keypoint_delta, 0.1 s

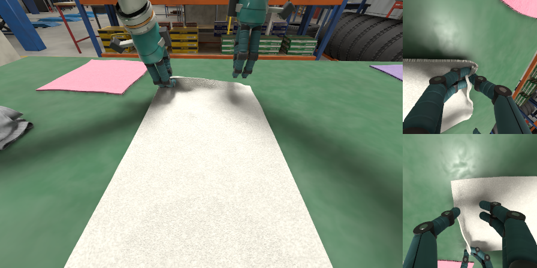R 94 143 399, -5 100 0, 1 0 -100, 34, tips 0 -26 146, 12 25 147, -12 25 147. L -88 177 410, 15 89 43, 0 -43 90, 0, tips 0 5 145, 12 -7 148, -12 -9 143. Base. Head 0 43. Camera 1037, 0 68 73, 100 0 0

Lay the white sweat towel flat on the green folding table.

R500500500499500504500500495t500501500i500500500m500501500 L496500488500500500500500500t500479487i500521489m500510496 B510497500
